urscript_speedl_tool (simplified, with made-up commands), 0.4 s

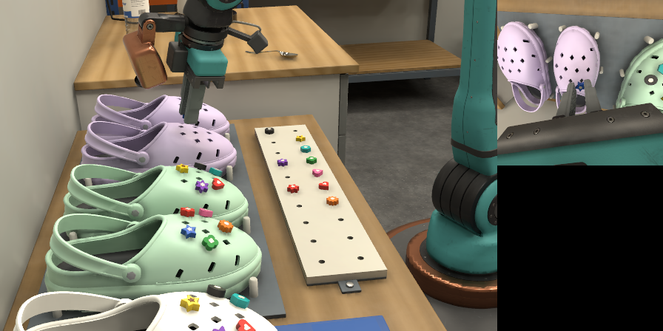R -104 327 929, -24 95 18, 36 26 -90, 16. Camera 446, -1 41 91, 100 3 0

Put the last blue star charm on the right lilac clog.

speedl(in_tool([-0.001, 0.002, 0.004, 0.00, 0.00, 0.00]), a=5)
rq_move(255)
